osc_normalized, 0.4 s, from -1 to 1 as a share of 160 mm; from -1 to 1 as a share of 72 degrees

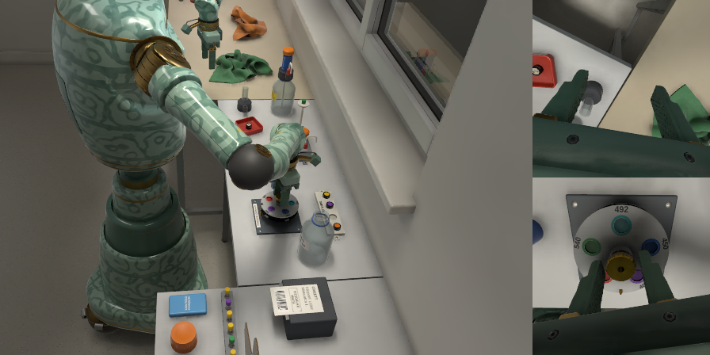R 342 -333 81, 1 0 -100, -2 -100 0, 38. L 320 279 197, 0 1 -100, 0 100 1, 70. Camera -139 -1188 1004, 34 67 -66, 92 -38 8

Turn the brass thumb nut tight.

[0.001, 0.002, 0.002, -0.008, 0.002, 0.664, 0.31, 0.000, 0.000, 0.000, 0.000, 0.000, 0.000, -0.28]
